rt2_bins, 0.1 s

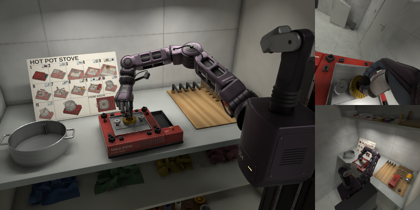R 460 -361 114, -10 8 -99, 41 91 3, 23, tips 13 22 104, 20 57 105, 6 58 105, -8 34 50, -18 34 45. Base. Camera 469 566 643, -12 -87 -47, -99 13 1

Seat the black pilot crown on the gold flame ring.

0 128 128 125 128 128 128 231 128 128 128 128 128 128 128 128 128 128 128 128 128 128 128 128 128 128
